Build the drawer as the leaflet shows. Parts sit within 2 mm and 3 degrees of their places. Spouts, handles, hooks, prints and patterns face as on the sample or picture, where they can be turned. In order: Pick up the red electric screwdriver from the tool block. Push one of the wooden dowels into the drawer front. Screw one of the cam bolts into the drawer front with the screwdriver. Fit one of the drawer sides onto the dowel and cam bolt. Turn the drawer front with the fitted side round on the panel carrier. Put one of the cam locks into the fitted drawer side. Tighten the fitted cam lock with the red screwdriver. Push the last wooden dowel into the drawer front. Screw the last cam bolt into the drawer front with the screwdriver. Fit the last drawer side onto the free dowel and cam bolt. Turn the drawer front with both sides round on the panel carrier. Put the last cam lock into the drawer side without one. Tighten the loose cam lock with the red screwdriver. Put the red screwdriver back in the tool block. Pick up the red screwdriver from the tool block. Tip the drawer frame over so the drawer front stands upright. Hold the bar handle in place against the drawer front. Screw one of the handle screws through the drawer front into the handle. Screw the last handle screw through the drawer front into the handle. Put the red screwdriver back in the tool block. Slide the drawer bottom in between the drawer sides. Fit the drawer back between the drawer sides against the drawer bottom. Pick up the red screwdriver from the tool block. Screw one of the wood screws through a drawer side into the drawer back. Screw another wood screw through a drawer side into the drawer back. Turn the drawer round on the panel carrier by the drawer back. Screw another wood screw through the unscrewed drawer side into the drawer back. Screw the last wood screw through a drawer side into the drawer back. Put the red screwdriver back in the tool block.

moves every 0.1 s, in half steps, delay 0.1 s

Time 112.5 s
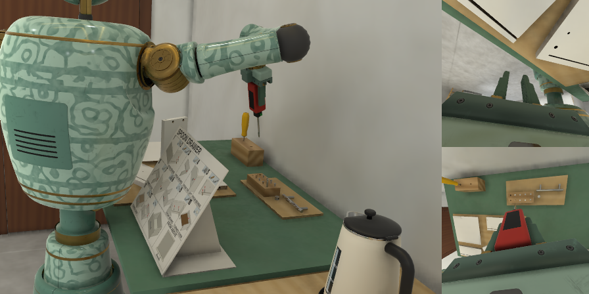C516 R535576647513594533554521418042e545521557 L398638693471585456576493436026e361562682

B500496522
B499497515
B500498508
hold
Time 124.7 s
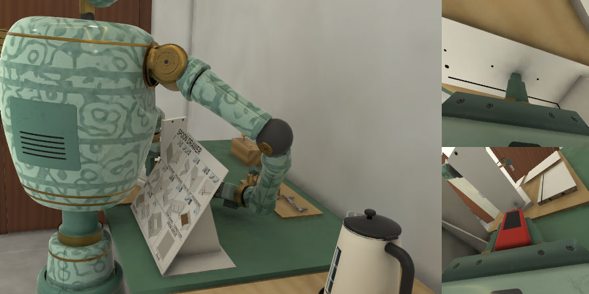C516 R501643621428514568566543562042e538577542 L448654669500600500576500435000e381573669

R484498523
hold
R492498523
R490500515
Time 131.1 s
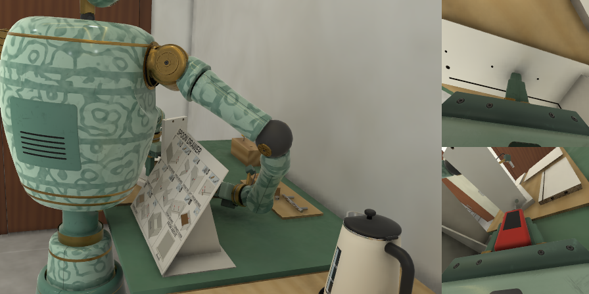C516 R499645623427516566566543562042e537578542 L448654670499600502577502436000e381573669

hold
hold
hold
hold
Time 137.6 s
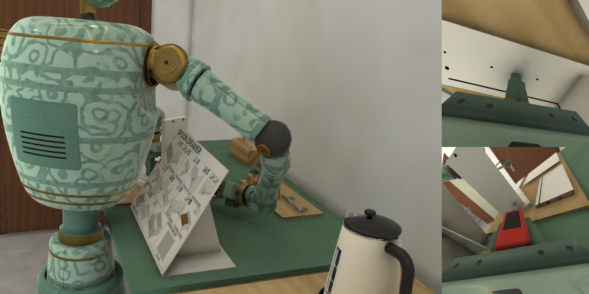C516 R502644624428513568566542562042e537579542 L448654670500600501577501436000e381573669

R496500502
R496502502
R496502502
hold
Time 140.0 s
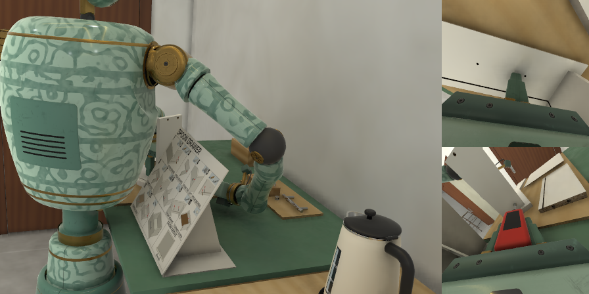C516 R496645630428511568565543562042e534584544 L448654670500600501577501436000e381573669

R485504512
hold
R495504504
hold
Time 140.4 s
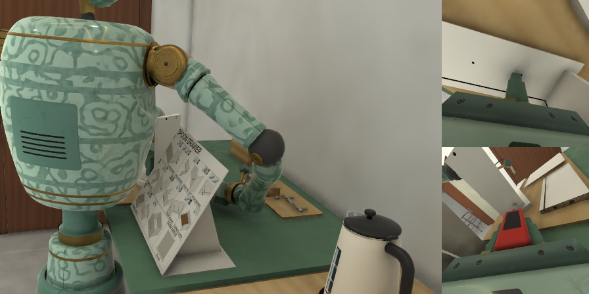C516 R494645631428511568566542562042e534585545 L448654670500600501577501436000e381573669

hold
R497504501
R495504504
R490506508
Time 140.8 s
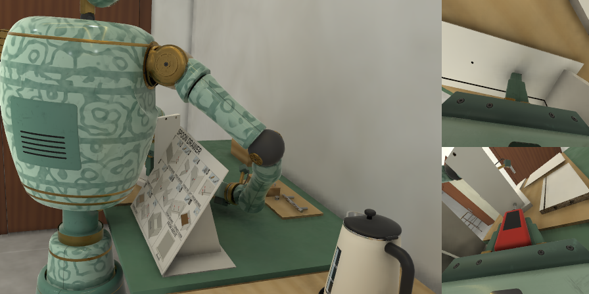C516 R494645631428511568565543562042e534585545 L448654670500600501577501436000e381573669

R488506511
R486506510
R489506509
R490506508
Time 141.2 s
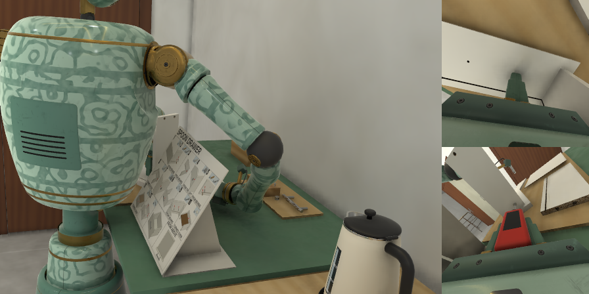C516 R492645633428510568565542563042e533587545 L448654670500600501577501436000e381573669

R489506509
R489506509
hold
hold
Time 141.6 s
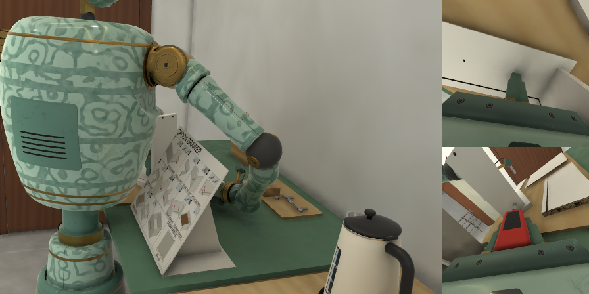C516 R491645634428510568565542563042e533588546 L448654670500600501577501436000e381573669

hold
R497506501
R494506506
R490508508
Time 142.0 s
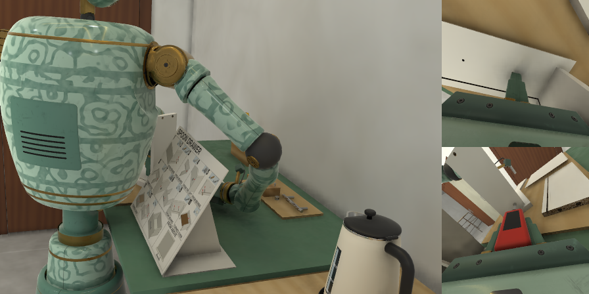C516 R491645634428510568565543563042e533588546 L448654670500600501577501436000e381573669

R488508511
R487508513
R488508511
R490508508
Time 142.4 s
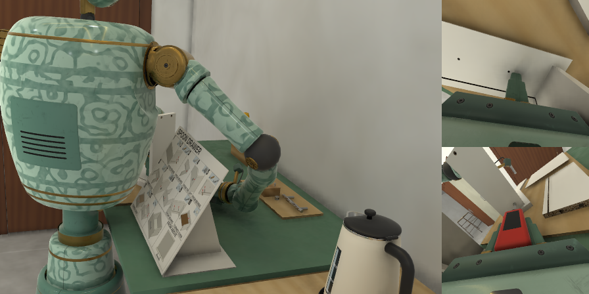C516 R489645636428510568565542563042e532589547 L448654670500600501577501436000e381573669

hold
hold
hold
R492506504
R489508509
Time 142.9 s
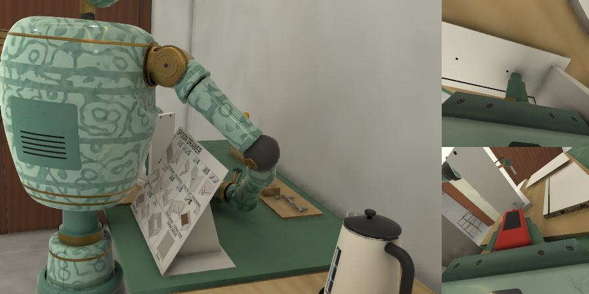C516 R489645636428510568565542563042e532590547 L448654670500600501577501436000e381573669

R485508512
R484508513
R484508513
R485508512
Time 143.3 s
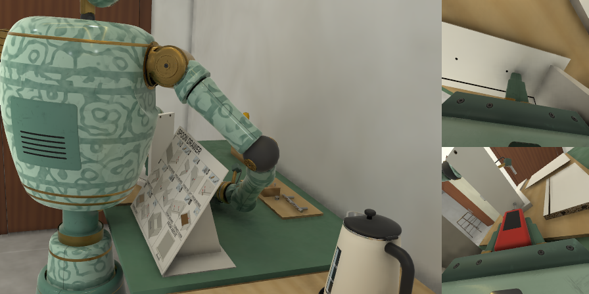C516 R488646637428509568565541564042e531590547 L448654670500600501577501436000e381573670

R485508512
hold
hold
hold
R484508513
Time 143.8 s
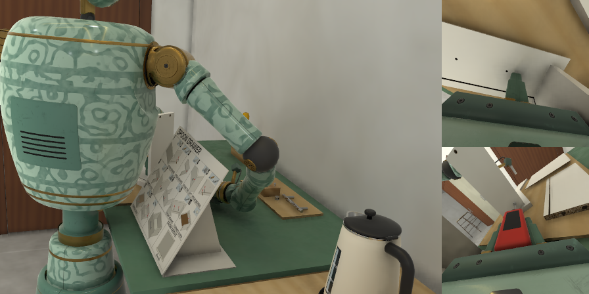C516 R488646637428509568565541564042e531590547 L448654670500600501576500436000e380573670

R481508514
R481508514
R481508514
hold
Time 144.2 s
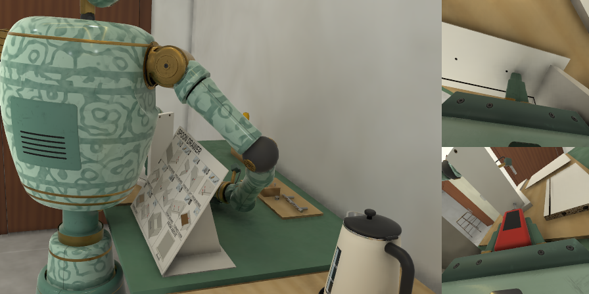C516 R488646637428509568566540564042e531591547 L447654671500600501576500436000e380573670

R483508515
hold
hold
hold
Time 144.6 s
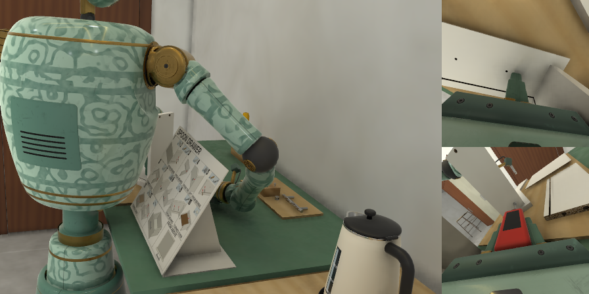C516 R488646637427509568565540564042e531591548 L447654671500600501576500435000e380573670

R481508514
hold
hold
R482508517
hold
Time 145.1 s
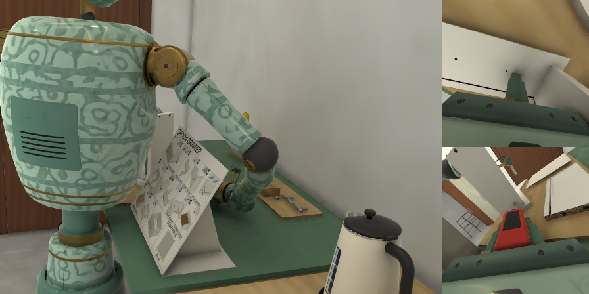C516 R488646637428509568566540564042e531591548 L447654671500600501576500435000e380573670

hold
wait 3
R480506516
hold
hold
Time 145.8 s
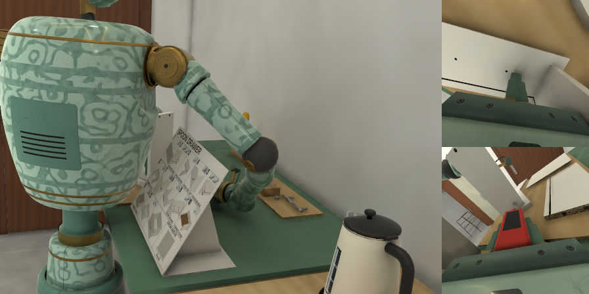C516 R488646638428510568566540564042e531591548 L447654671500600501576500435000e380573670

hold
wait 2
R486502510
R491500506
R496498502
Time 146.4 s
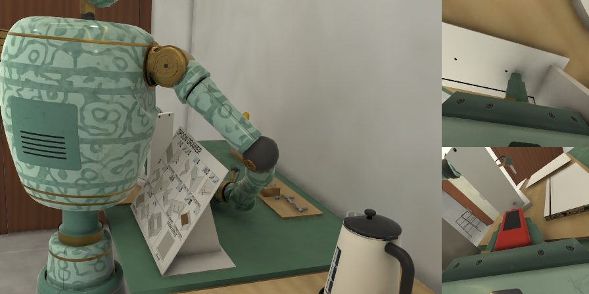C516 R488646638428511568566540563042e531590547 L447654671500600500576500436000e380573670

R499498497
R499500497
hold
hold
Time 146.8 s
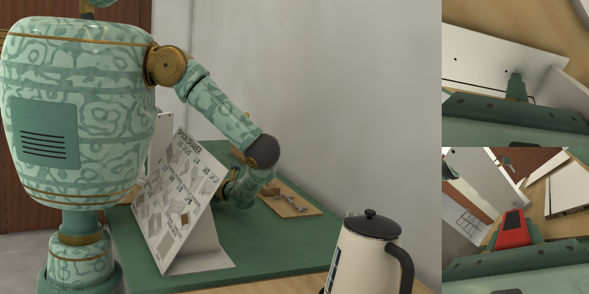C516 R488645637428512568566542562042e532589547 L447654671501600500576500436000e380573670

hold
R512496486493500500500 L497496501
R528488473490500501500 L487492508503500502500
R536466476 L479480517
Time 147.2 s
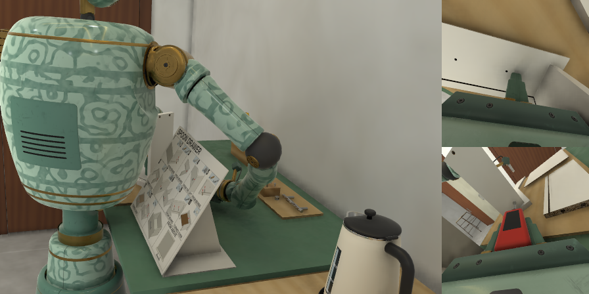C516 R490645635428514568566544561042e533588546 L447653671501600500576500436000e380573670

R535442487 L472472524
R527418506499500502500 L465458534501498503500
R520404521497500501500 L457448546499494502500
R516398527497498501500 L456454567496486502500
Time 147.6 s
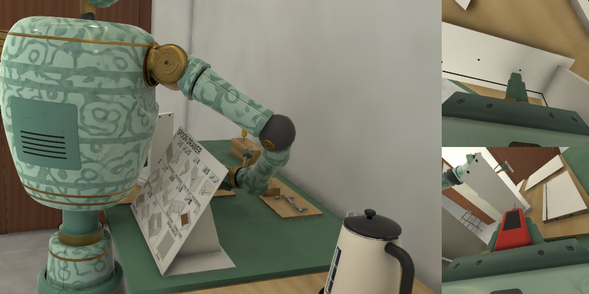C516 R497631634428516568566546559042e540575544 L441646677499600502577502436000e374568673

R514396529 L456468584494478506500
R515396532498498503500 L461478587494474506500
R512398532496498502500 L468484573495476504500
R509398533494498501500e522384551 L477486557496482502500
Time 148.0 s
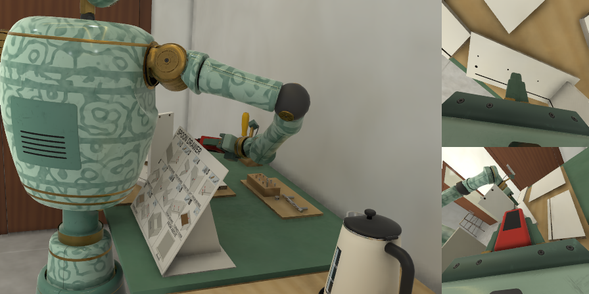C516 R500607641427518566565548559042e549550551 L431639696496600496587502451000e368563676

R507398533493498503500e509392544 L482490541498488503500e503494499
R507396536495498504500e499404533 L491494521499494502500e503496502
R508404534496498502500
R504414529497498501500 L500498500
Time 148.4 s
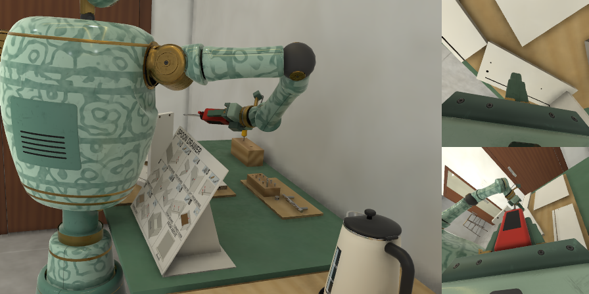C516 R502586649426520564563552557042e549528559 L429638701495600495590502456000e369562676

R503426524497498501500 L498500499
R502442518
R501458513499500502500
R500478507
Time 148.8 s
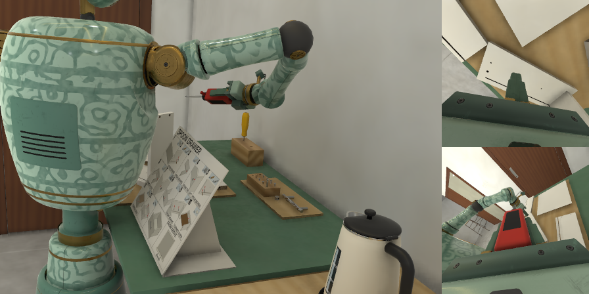C516 R502574653425521563563553557042e547520560 L429638701495600495590502456000e369562676

hold
R501498498
Re498494506
hold
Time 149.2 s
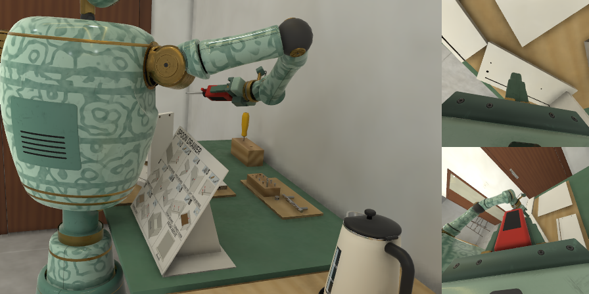C516 R502572653425521563563553557042e546518560 L429638701495600495590502456000e369562676

hold
R498498499
hold
B500500498
B501501492
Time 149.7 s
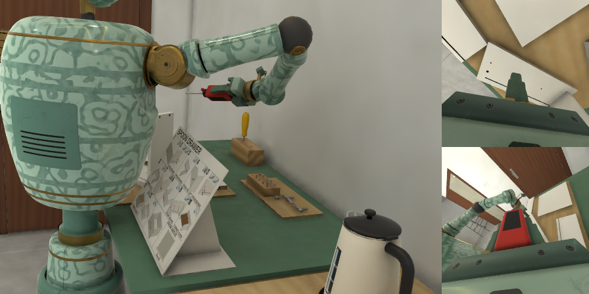C516 R502572653425521563563553557042e546517561 L429638701495600495590502456000e369562676

B502503484
B502505475
B503507466
B504508459
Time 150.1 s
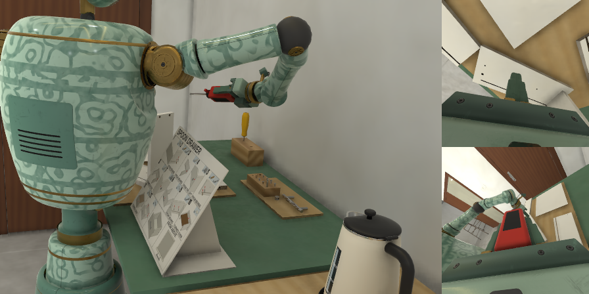C516 R506572649429521567566553553042e545517556 L435638701495600495587502451000e372562679

B505509451
B505510444
B506512437
B507513433
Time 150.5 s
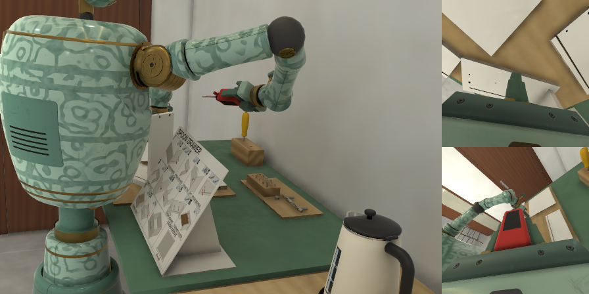C516 R514572635442521579574553541042e535517535 L454638699494600496577502436000e389562689

B508514428
B508514423
B508515420
B508515419
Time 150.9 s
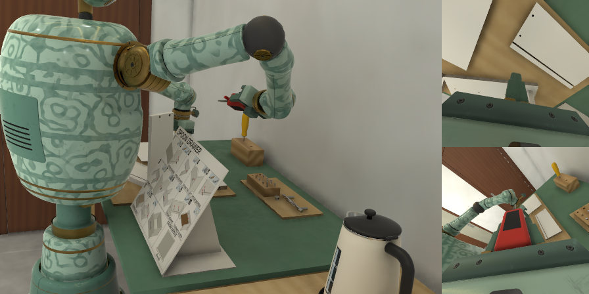C516 R520572618459521589581553525042e523517519 L473638693493600497563502422000e405562694

B508515418
B509515416
B509515417
B508515419
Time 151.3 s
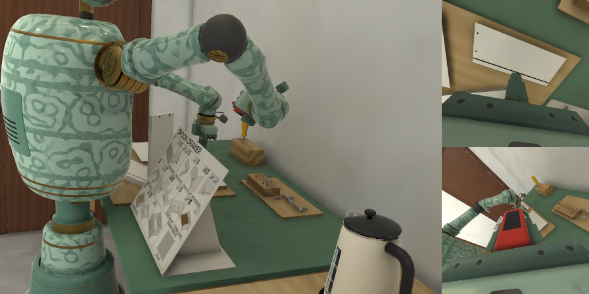C516 R523572593485521597585553502042e495517494 L499638677493600499539502408000e437562698

B508515422
B508514425
B507514428
B506512434
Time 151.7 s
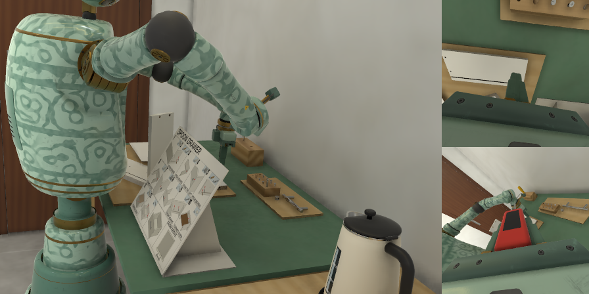C516 R519572572507521598583553483042e470517482 L515638660493600501517502401000e459562694

B506511440
B506510446
B505509453
B504508460
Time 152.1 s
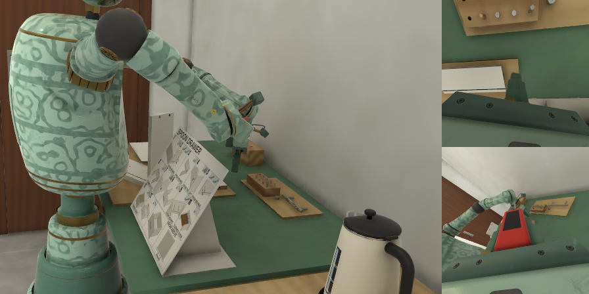C516 R514572558523521595579553469042e451517477 L524638645493600502500502400000e475562688

B503506469
B502504477
B501502486
hold
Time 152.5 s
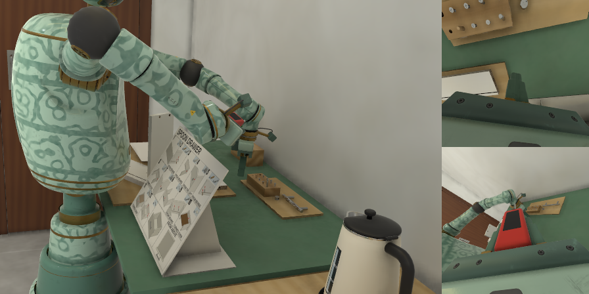C516 R511572552530521593576553464042e443517476 L528638638493600502493502400000e481562685

hold
hold
E506500
E525499
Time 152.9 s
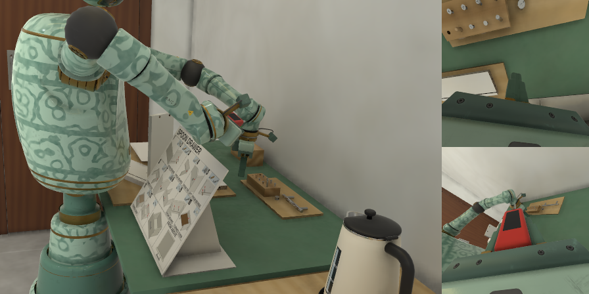C516 R511572552530521593576553463042e442517476 L528638638493600502493502400000e482562684

E555497
E588495
E617494
E640493
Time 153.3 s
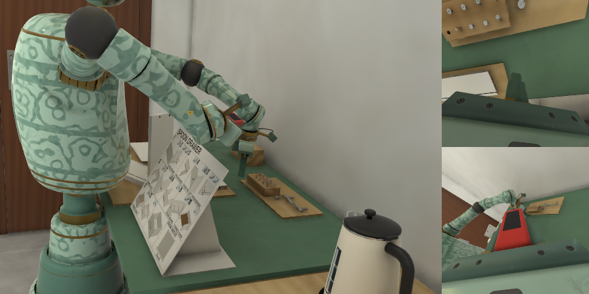C516 R511572552530521593576553463042e442517476 L528638638493600502493502400000e482562684

E653492
E657491
E650492
E633493
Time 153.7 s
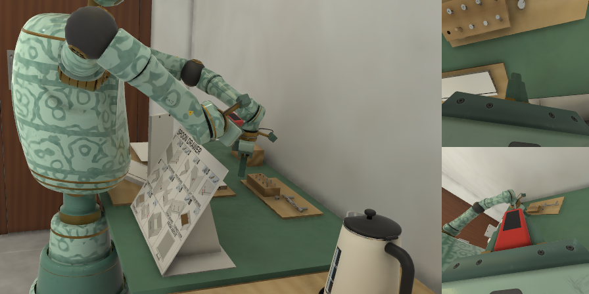C516 R511572552530521593576553463042e442517476 L528638638493600502493502400000e482562684

E608494
E575496
hold
hold
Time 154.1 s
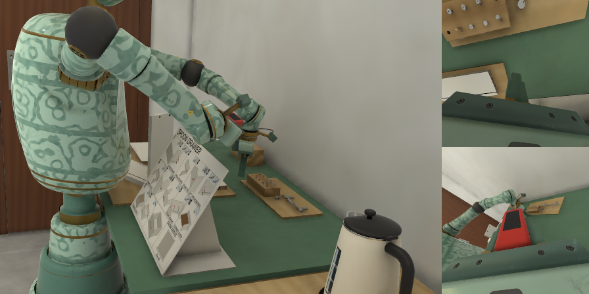C516 R511572552530521593576553463042e442517476 L528638638493600502493502400000e482562684

hold
hold
hold
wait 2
L508500517500494500500
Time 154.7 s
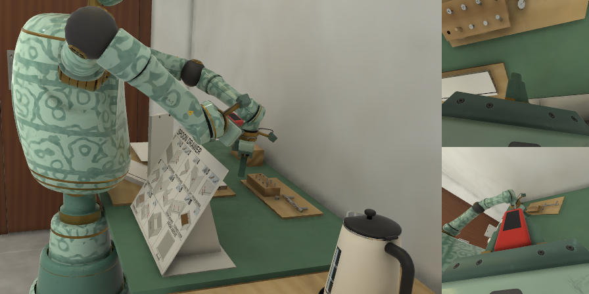C516 R511572552530521593576553463042e442517476 L528638638493600502493502400000e482562684

L518500538500486497500
L527500555499480496500
L534502568499474496522
L541502581500470494500
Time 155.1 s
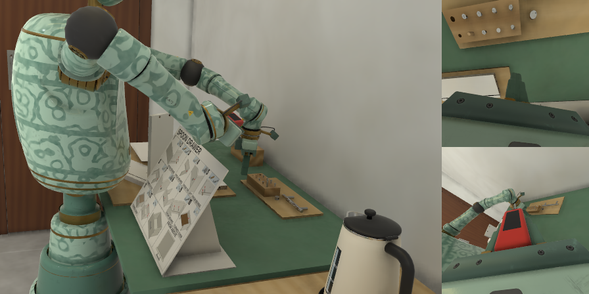C516 R511572552530521593576553463042e442517476 L531638644495600502502502400000e481562687

L542502585500470494500
L538500578500472494500
L532502567500476494500
L524500550500482494500
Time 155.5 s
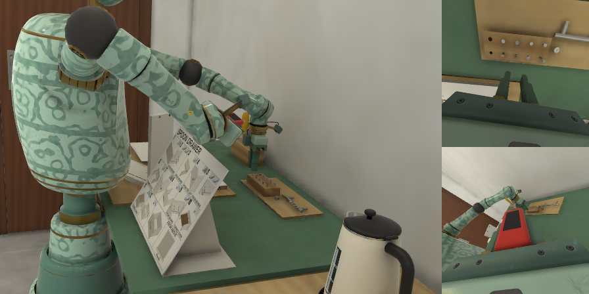C516 R511572552530521593576553463042e442517476 L540639662498600500524501403022e479562692

L517500534500486497500
L510500518
hold
hold
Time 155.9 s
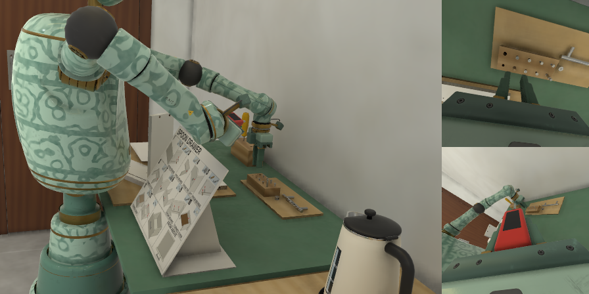C516 R511572552530521593576553463042e442517476 L544639670500600500534500406022e479563692

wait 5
L500498500
hold
L499498499
hold
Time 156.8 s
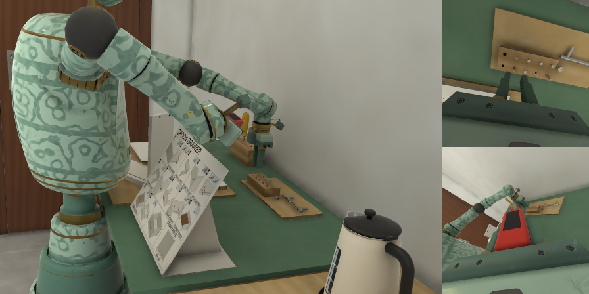C516 R511572552530521593576553463042e442517476 L544639669500600500534500406022e479563692

L499500501
L499514501
L499528501499500499500
L499534501
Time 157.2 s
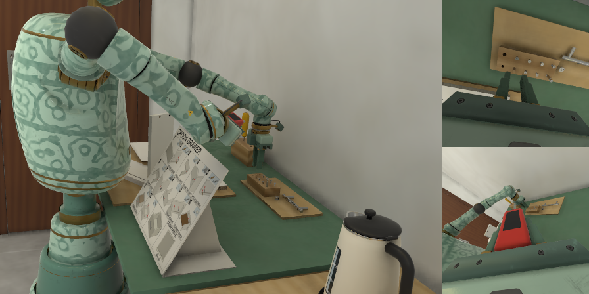C516 R511572552530521593576553463042e442517476 L544641669500600500534500406022e479564692

L500536503
L499532504
L499524501
L499514501
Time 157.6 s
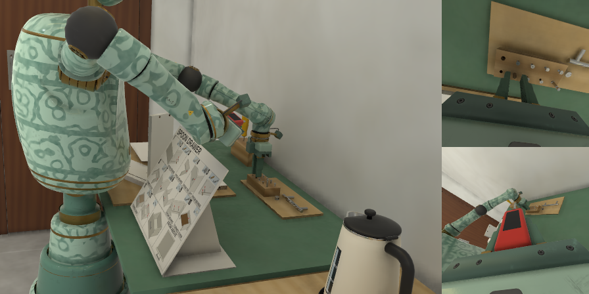C516 R511572552530521593576553463042e442517476 L544648670500600500534499406022e479568688

hold
hold
L499498499500498500478
hold
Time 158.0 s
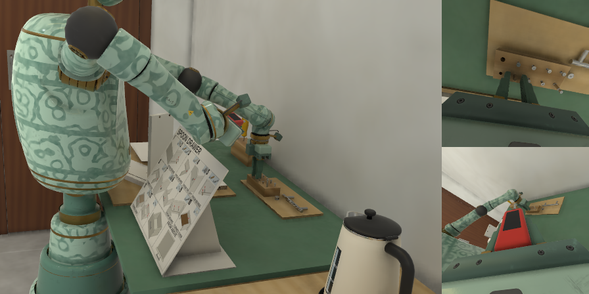C516 R511572552530521593576553463042e442517476 L544650670500600500534500406007e479569687

hold
hold
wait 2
L500484500e501484510
L499466499
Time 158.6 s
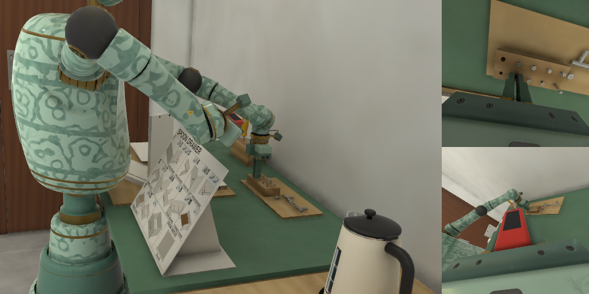C516 R511572552530521593576553463042e442517476 L544649670500600500535500406006e479568688

L497450500
L493446499
L480452491499502501500
L469464483
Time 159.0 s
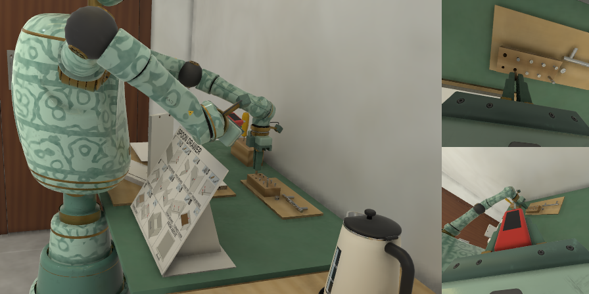C516 R511572552530521593576553463042e442517476 L544641670501600500535499406006e479563693

L466478483499502501500
L470488487
L483496494
hold
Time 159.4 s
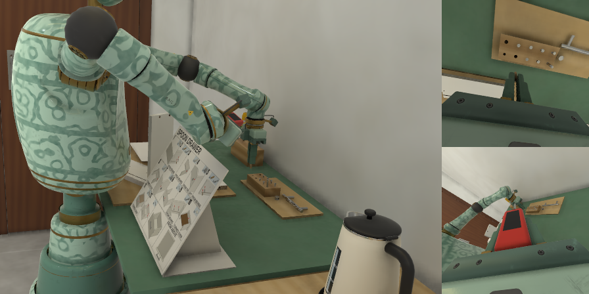C516 R511572552530521593576553463042e442517476 L538635666500600499533499406006e477560700

hold
L499500499
B499502506
B496507517
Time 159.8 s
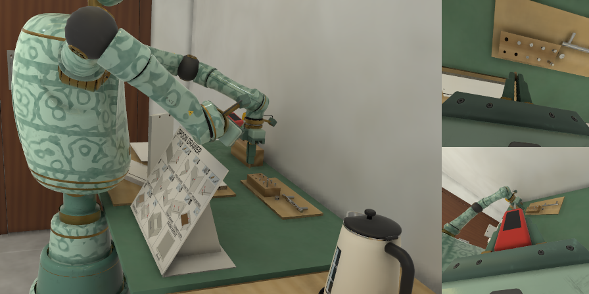C516 R511572552530521593576553464042e443517476 L537635666500600499533499406006e476560701

B493511530
B490515542
B487519553
B485523562
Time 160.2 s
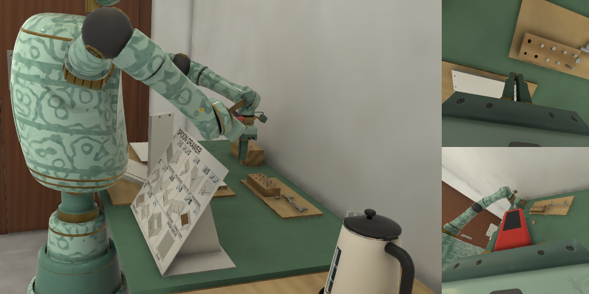C516 R512572568520521596580553471042e453517488 L526635684500600499543499410006e459560715

B483525569
B482526573
B481527577
B481527578
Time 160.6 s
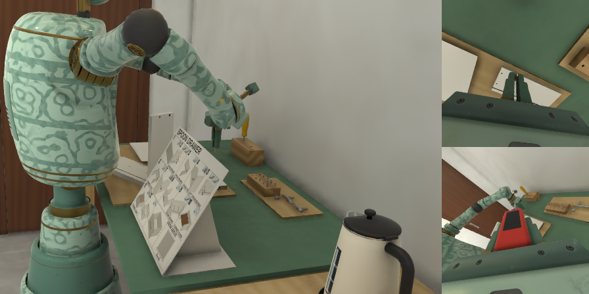C516 R510572597503521598583553486042e465517505 L502635714500600499558499419006e435560730

B481527576
B482526572
B484524567
B486521559
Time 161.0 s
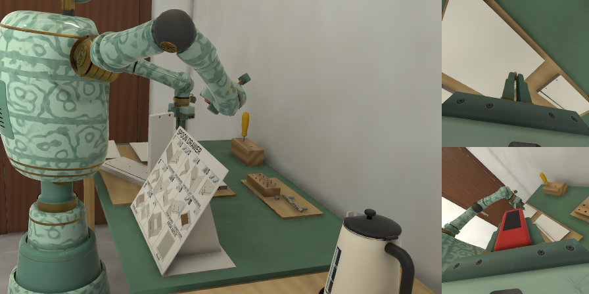C516 R499572631481521596584553505042e476517532 L466635744501600499575499434006e396560744

B489517549
B491514538
B494510526
B497505513
